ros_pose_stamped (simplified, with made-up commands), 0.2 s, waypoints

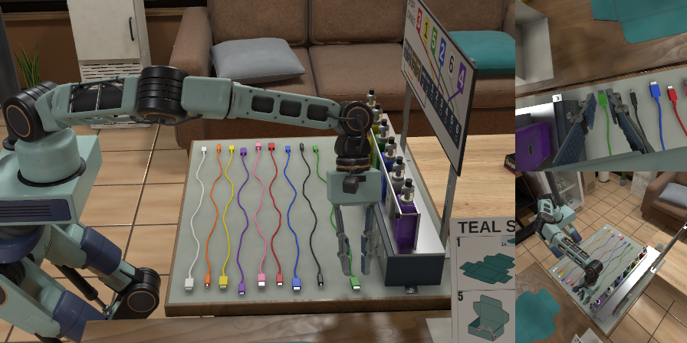R 681 -274 833, 2 -41 -91, -100 -6 1, 24. Base. Camera 507 -1218 1623, -1 85 -52, 100 -1 -3
pose: {position: {x: 0.6810, y: -0.2738, z: 0.8332}, orientation: {x: 0.713, y: -0.668, z: 0.151, w: 0.149}}
gripper: {position: 0.0243}
base: {forward: 0.0000, left: 0.0000, turn_left: 0.000}

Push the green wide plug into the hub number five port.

pose: {position: {x: 0.6816, y: -0.2725, z: 0.8312}, orientation: {x: 0.713, y: -0.668, z: 0.152, w: 0.149}}
base: {forward: -0.0005, left: 0.0004, turn_left: 0.000}
